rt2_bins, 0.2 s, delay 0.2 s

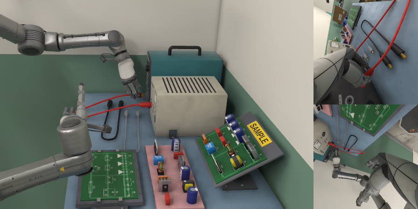R 516 19 224, 6 88 47, -26 47 -84, 104, tips 9 -10 133, 25 112 135, 7 113 135, -11 113 131. L 720 470 61, 46 16 -87, -2 99 17, 14, tips 16 -34 134, 26 -65 136, 7 -64 134, -11 -46 60. Base. Camera 604 -1140 723, 12 91 -40, 99 -11 4

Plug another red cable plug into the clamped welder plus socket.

0 128 128 128 128 128 128 0 128 128 128 128 128 128 128 128 128 128 128 128 128 128 128 128 128 128 254 128 128 128 128 128 128 128 128 128 128 128 128 128 128 128
